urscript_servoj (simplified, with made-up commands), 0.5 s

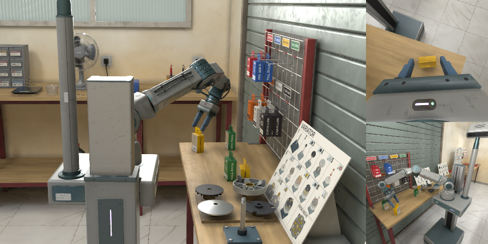R joints 59 65 50 63 -24 91 -134, 543 -290 120, -23 45 -86, 89 46 0, 68. Torso joints 536. Base. Camera -1588 -234 674, 97 1 -24, 1 -100 1
servoj([1.0218, 1.1379, 0.8671, 1.0929, -0.4247, 1.5959, -2.3405])
rq_move(97)
set_torso([0.536])
set_base([0.000, 0.000, 0.0000])

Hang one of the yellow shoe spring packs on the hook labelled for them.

servoj([1.0080, 1.2035, 0.8339, 1.0896, -0.4507, 1.5402, -2.3571])
rq_move(115)
set_base([0.000, 0.000, -0.0001])
